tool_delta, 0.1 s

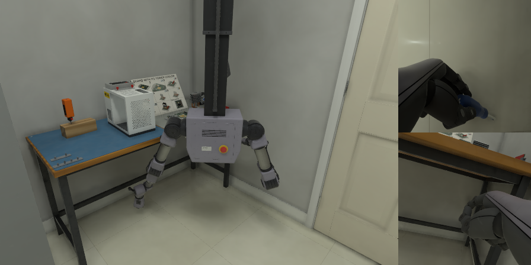R 246 800 1644, -59 79 16, -42 -47 78, 0, tips 33 78 95, 26 110 121, 5 40 64, -11 38 58, -27 36 55. L -463 1259 1590, -1 54 84, 21 -82 53, 18, tips 16 -28 124, 22 -59 126, 5 -63 125, -12 -43 56, -28 -40 51. Base. Camera 1353, 0 38 92, 100 -1 0

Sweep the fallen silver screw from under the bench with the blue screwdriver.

R500500500t500500500i500500500m500500500r500500500l500499501 L497501500499494508485t505466486i498518493m500517492r500500500l500500500
